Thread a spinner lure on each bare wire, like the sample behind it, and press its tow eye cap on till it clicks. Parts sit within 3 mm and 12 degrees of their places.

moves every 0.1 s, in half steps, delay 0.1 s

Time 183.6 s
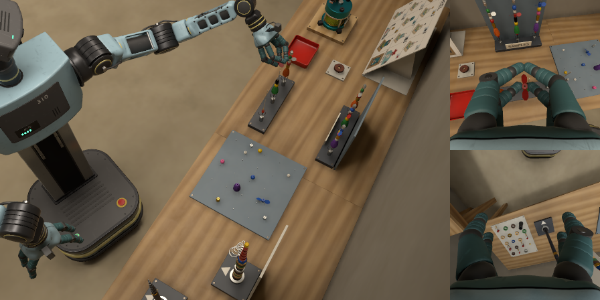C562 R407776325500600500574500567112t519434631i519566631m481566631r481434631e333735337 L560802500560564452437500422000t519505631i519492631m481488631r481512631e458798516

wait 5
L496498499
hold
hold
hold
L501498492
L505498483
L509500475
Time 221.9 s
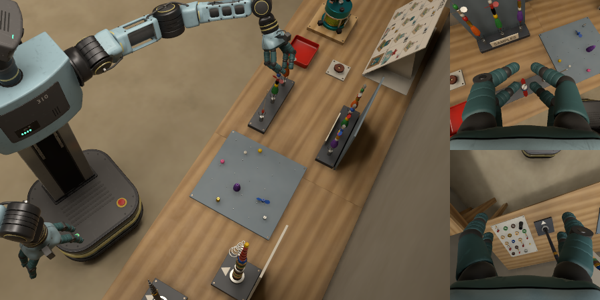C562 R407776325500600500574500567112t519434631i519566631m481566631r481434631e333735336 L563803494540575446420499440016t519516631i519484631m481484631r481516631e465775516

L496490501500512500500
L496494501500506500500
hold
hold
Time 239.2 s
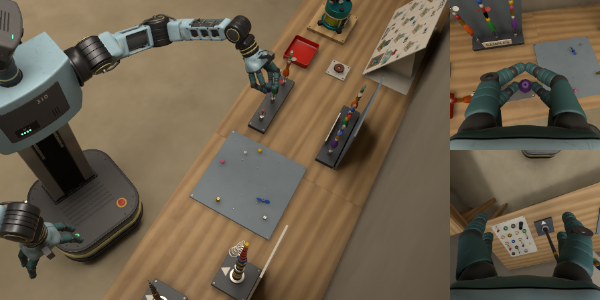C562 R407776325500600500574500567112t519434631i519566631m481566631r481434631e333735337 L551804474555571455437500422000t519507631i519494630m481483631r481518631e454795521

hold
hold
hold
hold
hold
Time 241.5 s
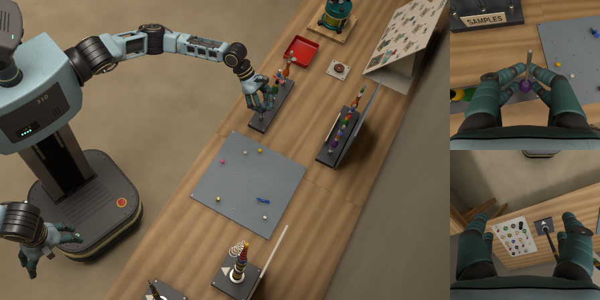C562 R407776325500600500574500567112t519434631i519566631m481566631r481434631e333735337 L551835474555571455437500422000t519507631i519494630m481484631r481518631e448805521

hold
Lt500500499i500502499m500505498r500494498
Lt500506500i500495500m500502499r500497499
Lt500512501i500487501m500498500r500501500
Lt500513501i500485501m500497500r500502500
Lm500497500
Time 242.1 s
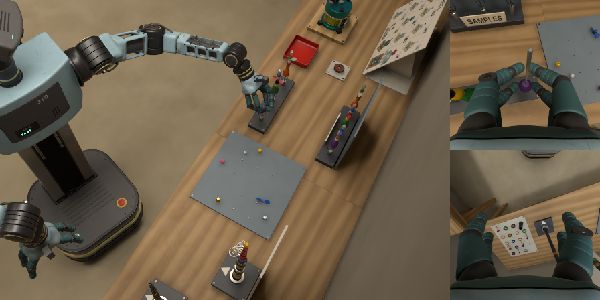C562 R407776325500600500574500567112t519434631i519566631m481566631r481434631e333735337 L551835474555571455437500422007t519513631i519489630m481483631r481519631e448805521

Lt500504500i500495500
Lt500501500
hold
L493494503t500499500
L486488510i500501500
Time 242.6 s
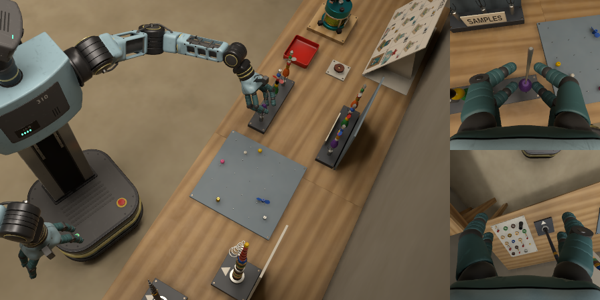C562 R407776325500600500574500567112t519434631i519566631m481566631r481434631e333735337 L551835474555571455437500422026t519521631i519479631m481480631r481520631e448805521

L472478519
L456468531
L441466514497496495500
L431476477492492488500
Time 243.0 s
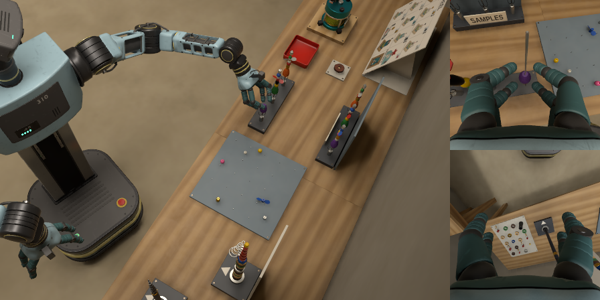C562 R407776325500600500574500567112t519434631i519566631m481566631r481434631e333735337 L547831478555571455437500422024t519520631i519480631m481480631r481520631e445806522

L437494436485488481500e433544500
L451516404482486476500
L466532388480484474500
L476544384481484472500
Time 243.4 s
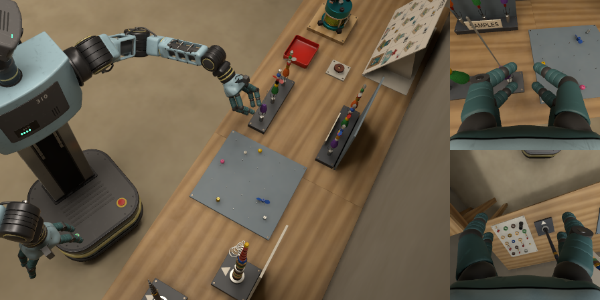C562 R407776325500600500574500567112t519434631i519566631m481566631r481434631e333734337 L537832465567559455444501417024t519520631i519480631m481480631r481520631e432815521

L482554387481484472500
L487564392483486472500
L489568404484488475500
L491568425489490480500
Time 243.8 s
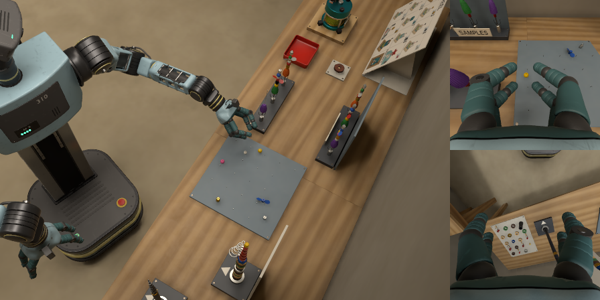C562 R407776325500600500574500567112t519434631i519566631m481566631r481434631e333734337 L535840449578545457451500413024t519520631i519480631m481480631r481520631e427825512

L493560452
L496544475497498493500
L498526491
hold
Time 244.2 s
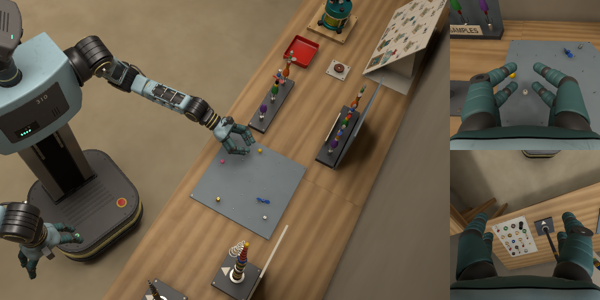C562 R407777325500600500574500567112t519434631i519566631m481566631r481434631e333734337 L535849441582538458454500411024t519520631i519480631m481480631r481520631e422833500

L498504502
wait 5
L500500500
hold
hold
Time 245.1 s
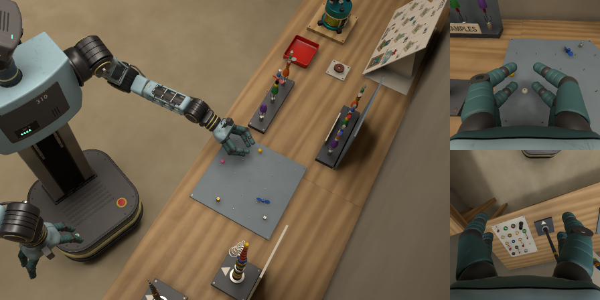C562 R407776325500600500574500567112t519434631i519566631m481566631r481434631e333734337 L535851441582537457454500411024t519520631i519480631m481480631r481520631e422833500

hold
L498502502
L497508504
L498516502
L498522502
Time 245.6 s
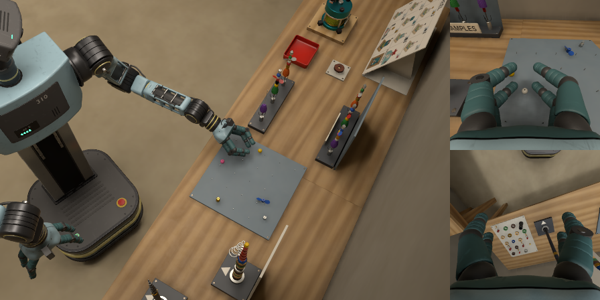C562 R407776325500600500574500567112t519434631i519566631m481566631r481434631e333734337 L535851441582537457454500411024t519520631i519480631m481480631r481520631e422833500

L498522502
L498516502
hold
L498504500
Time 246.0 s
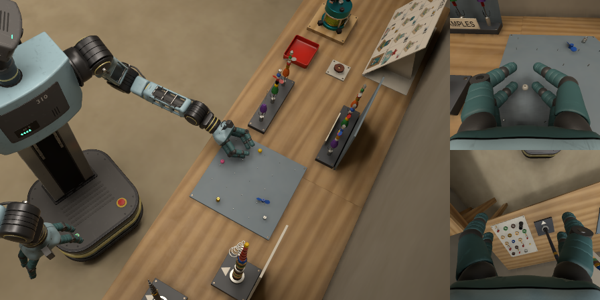C562 R407776325500600500574500567112t519434631i519566631m481566631r481434631e333734337 L535855441582537457454500411024t519520631i519480631m481480631r481520631e421834499

hold
hold
hold
Lt500495500i500505500m500505500r500494500
hold
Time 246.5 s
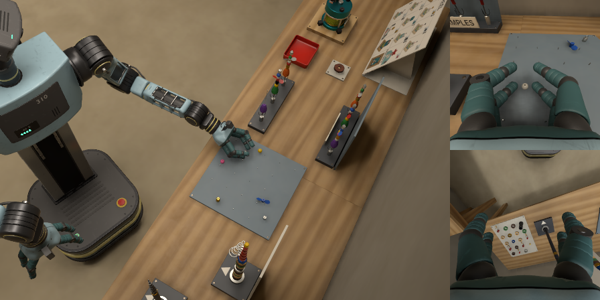C562 R407776325500600500574500567112t519434631i519566631m481566631r481434631e333734337 L535856441582537457454500411024t519520631i519480631m481480631r481520631e421834499

Lt500494500m500505500r500494500
Lt500494500i500505500m500505500r500494500
Lt500495500i500505500m500505500r500494500
Lt500494500i500505500m500505500r500494500
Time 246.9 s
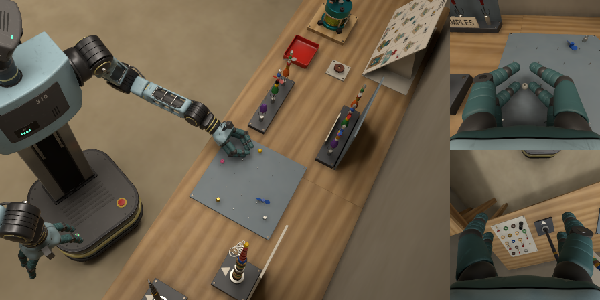C562 R407776325500600500574500567112t519434631i519566631m481566631r481434631e333734337 L535856441582537457454500411012t519513631i519485631m481485631r481514631e421834499

Lt500494500i500505500m500501500r500499499
Lt500494500i500505500m500500499r500499499
L500498502i500505500m500500499
L498490502i500505500
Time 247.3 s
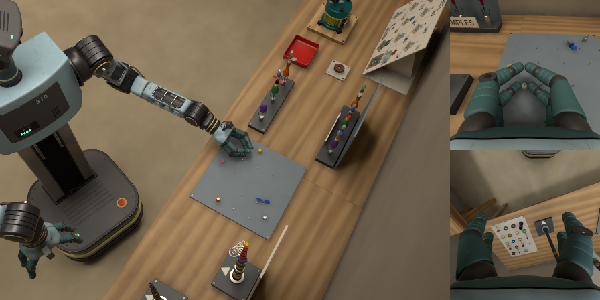C562 R407776325500600500574500567112t519434631i519566631m481566631r481434631e333734337 L535856441582537457454500411000t519506631i519491631m481486632r481512632e421834499

L498478502t500497498i500504498m500506498r500494498
L499458504i500504497m500507498r500493497e508496512
L500438510500502500500t500495498i500505497m500507498r500493498
L503414527500504500500
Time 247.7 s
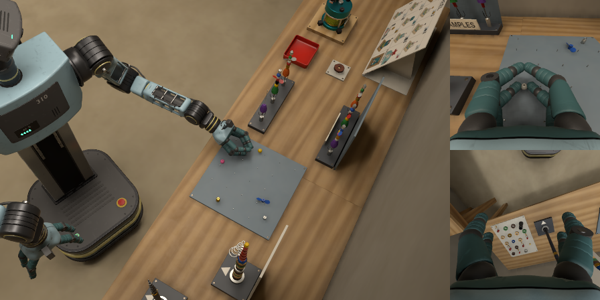C562 R407777325500600500574500567112t519434631i519566631m481566631r481434631e333735337 L535852441582538457454500411000t519505631i519492631m481487631r481511631e422833501

L507398542500508500500
L510392557500512500500
L512394565500514500500i500505498
L513396572500514500500e532418589
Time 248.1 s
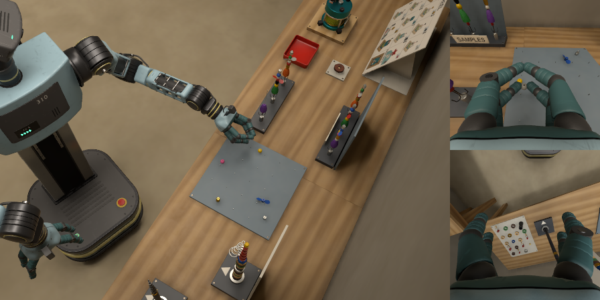C562 R407776325500600500574500567112t519434631i519566631m481566631r481434631e333735337 L536838447581538455451500413000t519504631i519492631m481487631r481511631e425828509

L515398574500514498500t500497498i500504498e526416580
L516402578500514498500
L520404581498512500500
L521408583498512500500t500498499
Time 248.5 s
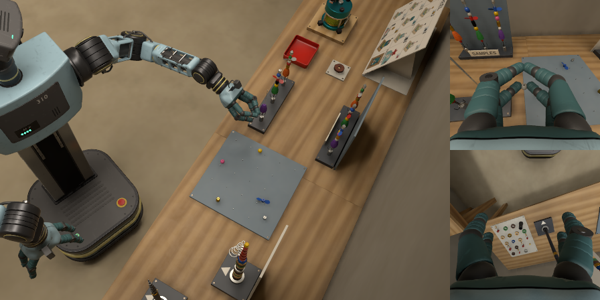C562 R407776325500600500574500567112t519434631i519566631m481566631r481434631e333735337 L539821459577538448444501417000t519504631i519492631m481487631r481511631e430814523

L524412582498512500500
L523426573500510498500
L521442561
L517462542
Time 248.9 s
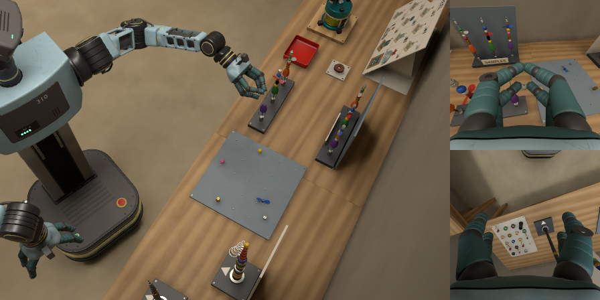C562 R407776325500600500574500567112t519434631i519566631m481566631r481434631e333735337 L543805474572538442438500422000t519505631i519492631m481487631r481511631e434806528

L511478526
L506488513498500500500
Lt500498499
hold
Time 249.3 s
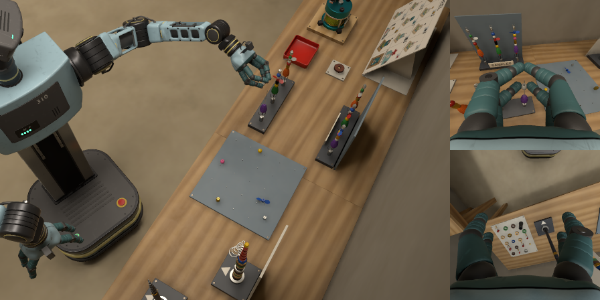C562 R407776325500600500574500567112t519434631i519566631m481566631r481434631e333735337 L546802478572538442437500422000t519505631i519492631m481487631r481511631e435805528

Li500503499
hold
hold
Li500503498
hold
L496500499
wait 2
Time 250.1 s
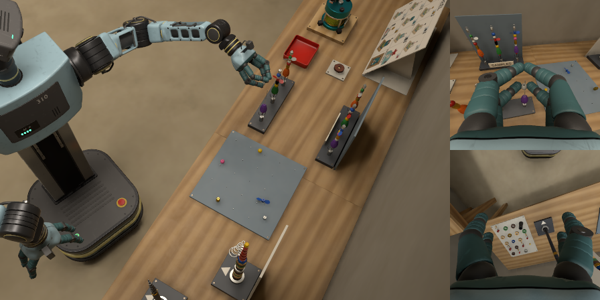C562 R407776325500600500574500567112t519434631i519566631m481566631r481434631e333735337 L546802479572537442437500422000t519505631i519492630m481487631r481511631e435806528

hold
L503498492
L511498486
L516500481
L516500481
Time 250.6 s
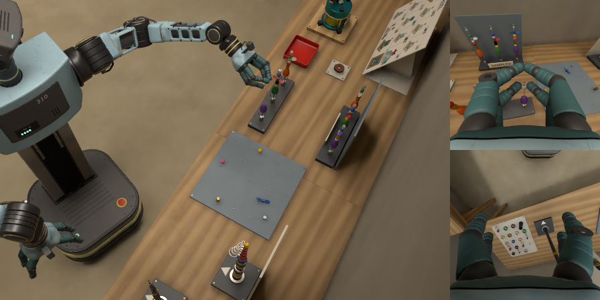C562 R407776325500600500574500567112t519434631i519566631m481566631r481434631e333735337 L546802478572537442437500422000t519505631i519492630m481487631r481511631e436805527

L511502484
L506502491
L503504496
L500504498
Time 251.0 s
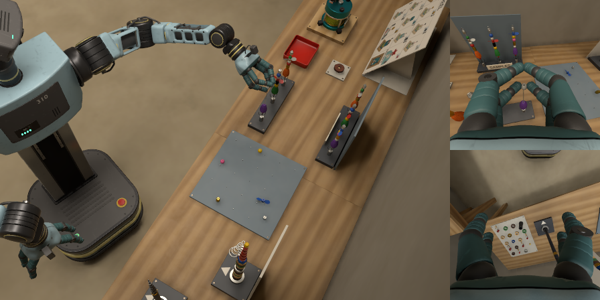C562 R407776325500600500574500567112t519434631i519566631m481566631r481434631e333735337 L549803475572537442437500422000t519505631i519492630m481487631r481511631e439804527

L498504500
L496504499
L496506501
L496508501
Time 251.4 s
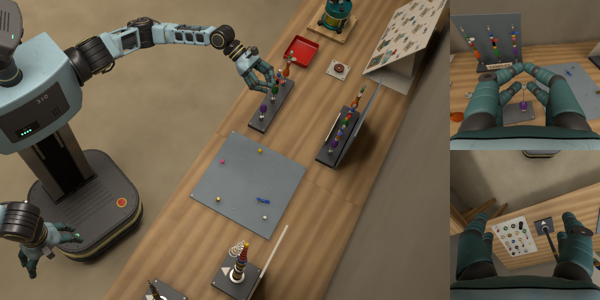C562 R407776325500600500574500567112t519434631i519566631m481566631r481434631e333735337 L549804475572537442437500422000t519505631i519492630m481487631r481511631e439805527

hold
hold
hold
Lm500507498
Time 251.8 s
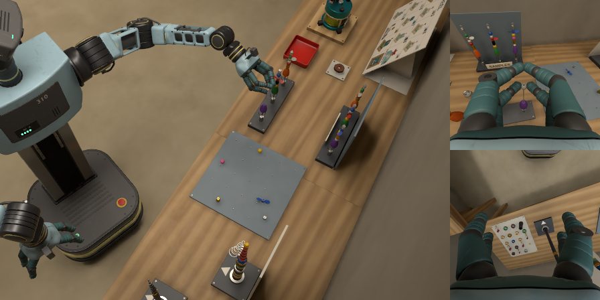C562 R407776325500600500574500567112t519434631i519566631m481566631r481434631e333735337 L549805475572537442437500422000t519505631i519492630m481487631r481510631e438805526

hold
hold
L498500500
L498508500
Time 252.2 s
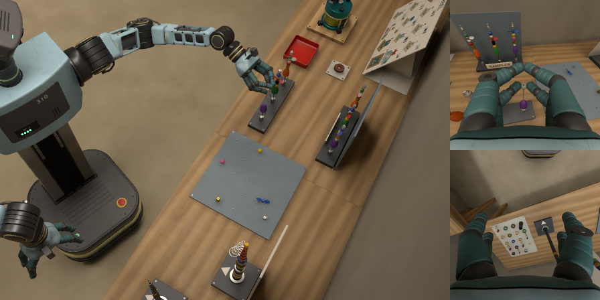C562 R407776325500600500574500567112t519434631i519566631m481566631r481434631e333735337 L549805475572537442437500422000t519505631i519492630m481486632r481510631e438805526

L498518500
L496534499e494504501
L496548499
L496562499
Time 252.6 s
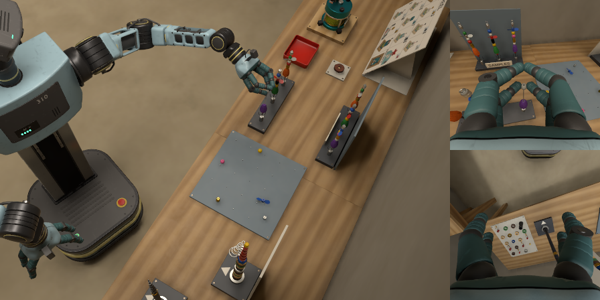C562 R407776325500600500574500567112t519434631i519566631m481566631r481434631e333735337 L549808475572537442437500422000t519505631i519492630m481486632r481510631e438806526

L498572502
L498570502
L498562500
L496546499
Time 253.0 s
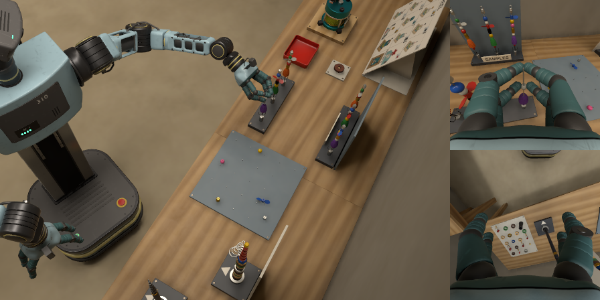C562 R407776325500600500574500567112t519434631i519566631m481566631r481434631e333735337 L549819475572537441437500422000t519505631i519492630m481486632r481510631e436809525

L496530499
L496516501
hold
hold
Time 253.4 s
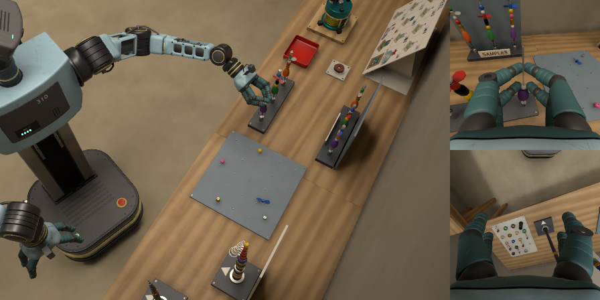C562 R407776325500600500574500567112t519434631i519566631m481566631r481434631e333735337 L549826475572537442437500422000t519505631i519492630m481486632r481510631e435812523

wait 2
Lt500500499i500502499m500505498r500496498
Lt500508500i500495500m500500499r500502499
Lt500515501i500489501m500495500r500508500
Lt500515501i500488501m500494500r500510500
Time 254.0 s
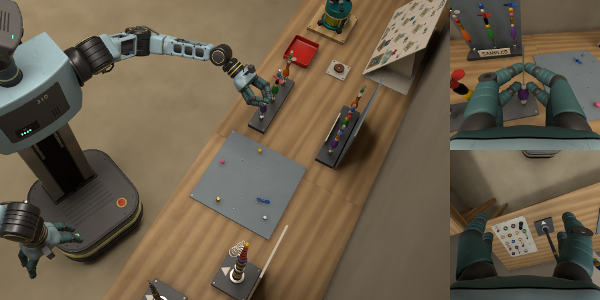C562 R407776325500600500574500567112t519434631i519566631m481566631r481434631e333735337 L549827475572537442437500422000t519507630i519491630m481486632r481511631e435812523

Lt500509500m500495500
hold
hold
hold
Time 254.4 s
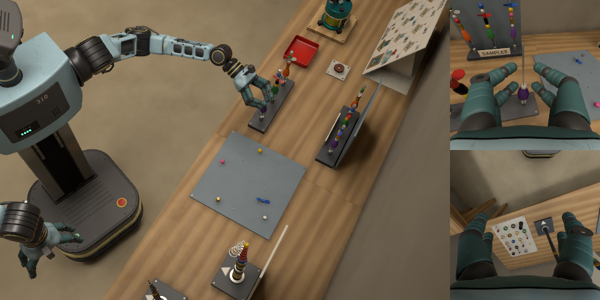C562 R407776325500600500574500567112t519434631i519566631m481566631r481434631e333735337 L549827475572537442437500422025t519521631i519479631m481480631r481520631e435812523

L493492505t500499500i500501500
L484486509i500501500
L469480513
L453474512
L442476483502500500500e462490521
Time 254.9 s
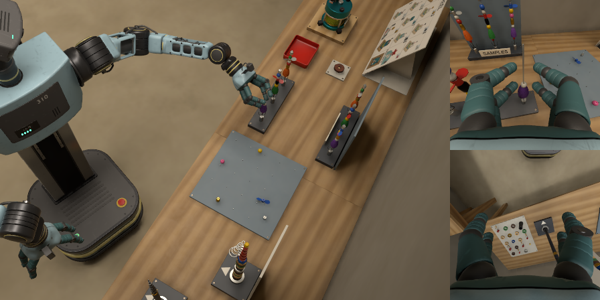C562 R408776325500600500574500567112t519434631i519566631m481566631r481434631e333735337 L547825476572537442437500422024t519520631i519480631m481480631r481520631e433812524

L439488442505498505500e472484521
L442502404508498510500e492486513
L446512384510496512500
L451514379510496514500
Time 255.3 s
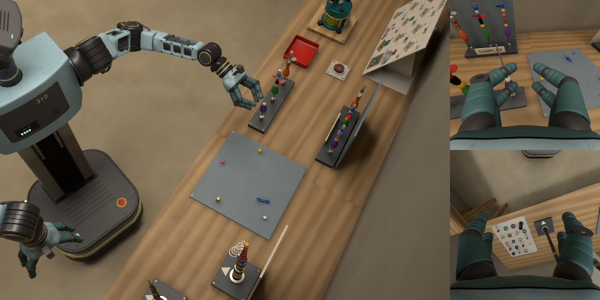C562 R407776325500600500574500567112t519434631i519566631m481566631r481434631e333735337 L538823469572541444438500421024t519520631i519480631m481480631r481520631e428810527

L453516378510496514500
L455518380510496514500
L457520380510496514500
L457522380510494514500
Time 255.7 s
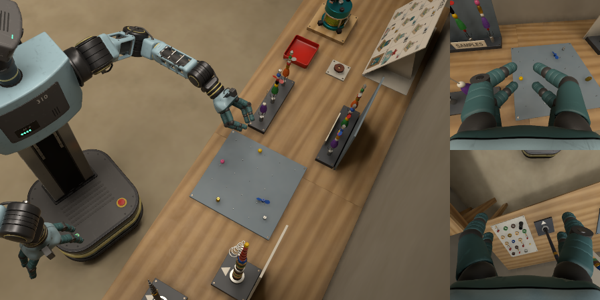C562 R407776325500600500574500567112t519434631i519566631m481566631r481434631e333735337 L530826449570550448440500420024t519520631i519480631m481480631r481520631e432813523

L459524381510494514500e565518443
L459526381510496514500
L460528383510496514500
L460532383510496514500
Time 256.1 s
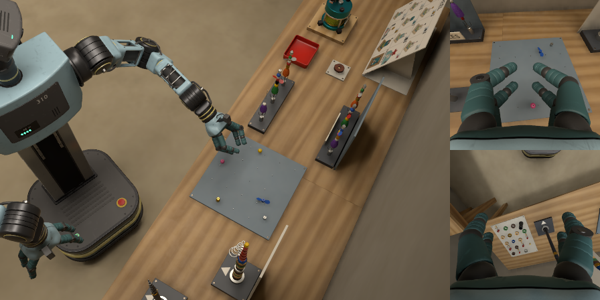C562 R407776325500600500574500567112t519434631i519566631m481566631r481434631e333735337 L524831428567558454443500418024t519520631i519480631m481480631r481520631e442817514

L462538383509496516500
L462542383509496516500
L462548385509496516500
L466550398506498511500
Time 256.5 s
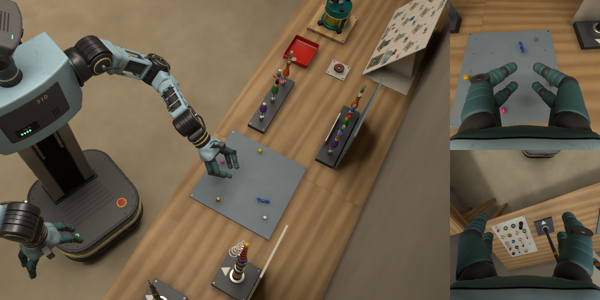C562 R407776325500600500574500567112t519434631i519566631m481566631r481434631e333735337 L518838409563566460446500416024t519520631i519480631m481480631r481520631e451822498

L470550419503500507500
L479544447e496514455
L487536471
L494522489
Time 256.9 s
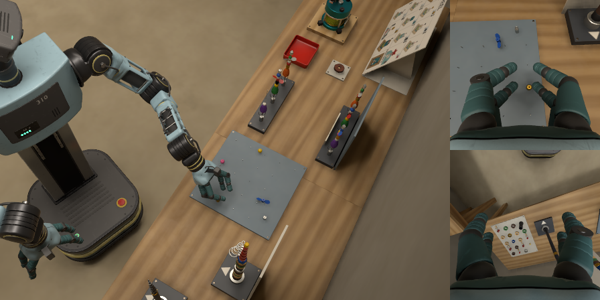C562 R407777325500600500574500567112t519434631i519566631m481566631r481434631e333735337 L513847393560571463447500415024t519520631i519480631m481480631r481520631e451826483

hold
hold
L498500502
hold
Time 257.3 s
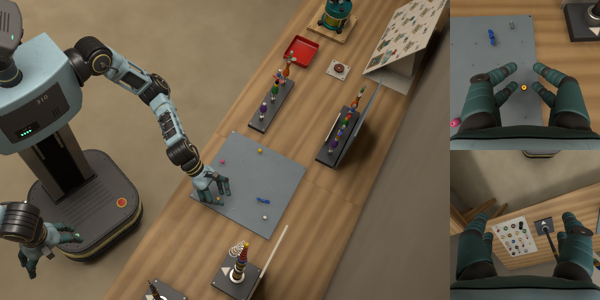C562 R407776325500600500574500567112t519434631i519566631m481566631r481434631e333735337 L512849392560570462447500415024t519520631i519480631m481480631r481520631e451827482

hold
hold
hold
L500498502
hold
hold
L500498502
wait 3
L498502502
L497506504
L497514504
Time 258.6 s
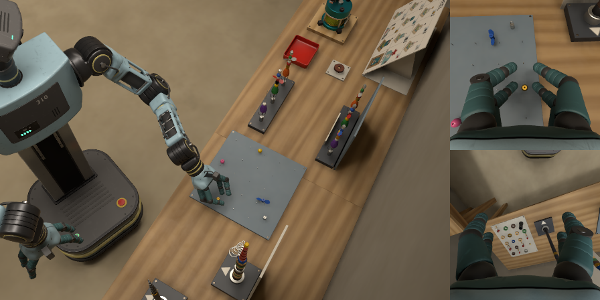C562 R407776325500600500574500567112t519434631i519566631m481566631r481434631e333735337 L513849392560570462447500415024t519520631i519480631m481480631r481520631e451827483

L497520504
L498522502
L498524502
L498520502
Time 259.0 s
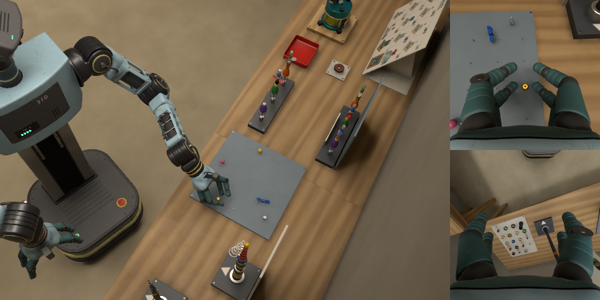C562 R407776325500600500574500567112t519434631i519566631m481566631r481434631e333735337 L512852393560570462447500415024t519520631i519480631m481480631r481520631e450827483

L498514502
hold
hold
hold
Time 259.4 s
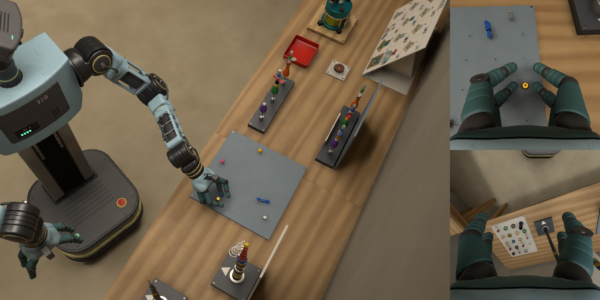C562 R407776325500600500574500567112t519434631i519566631m481566631r481434631e333735337 L512855393560570462447500415024t519520631i519480631m481480631r481520631e449828483

Lt500496500i500505500m500506500r500495500
hold
Lt500496500i500505500m500506500r500495500
Lt500496500i500505500m500506500r500495500
Lt500496500i500505500m500506500r500495500
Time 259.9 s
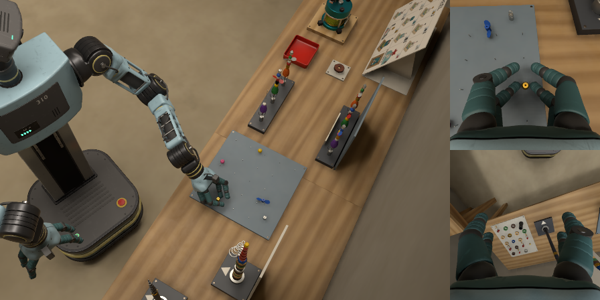C562 R407776325500600500574500567112t519434631i519566631m481566631r481434631e333735337 L512855393560570462447500415016t519516631i519484631m481485631r481516631e449828483

Lt500496500i500505500m500506500r500495500
Lt500496500i500505500m500501499r500500499
Lt500496500i500505500r500500499
Lt500496500i500505500
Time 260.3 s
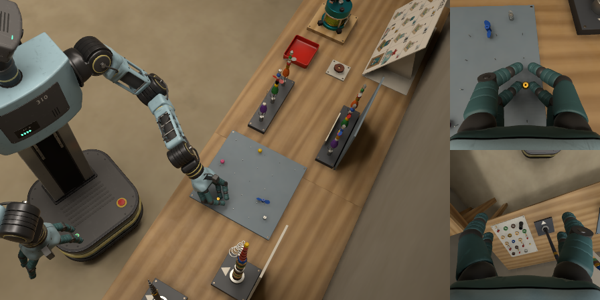C562 R407776325500600500574500567112t519434631i519566631m481566631r481434631e333735337 L512855393560570462447500415004t519511631i519491631m481488632r481515632e449828483

Lt500496500i500505500
Lt500496500i500503500
Lt500499499i500503498m500504498r500496498
Lt500498498i500505497m500506498r500494498
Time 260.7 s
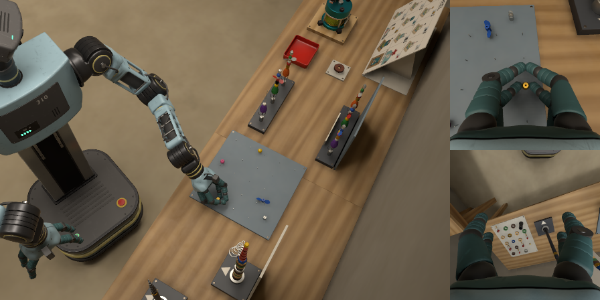C562 R407776325500600500574500567112t519434631i519566631m481566631r481434631e333735337 L512855393560570462447500415000t519507631i519494632m481487631r481515631e449828483

L498490500
L500478502t500498499i500504498
L502456511
L508438524e522482514
